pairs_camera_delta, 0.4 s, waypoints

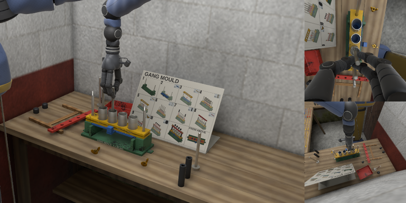R -177 -39 1696, -4 95 31, -48 25 -84, 0, tips 0 -10 175, 15 13 178, -15 0 174. Base. Camera 860, 6 -92 -39

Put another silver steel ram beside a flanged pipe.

position x=-3 y=+19 z=+7 rotation rx=+0.3 ry=+0.0 rz=+0.0 grip=+1 thumb thumb_x=+0 thumb_y=+20 thumb_z=-10 index index_x=+0 index_y=-26 index_z=-13 middle middle_x=+0 middle_y=-10 middle_z=-5 | base forward=+0 left=+0 turn_left=+0.0
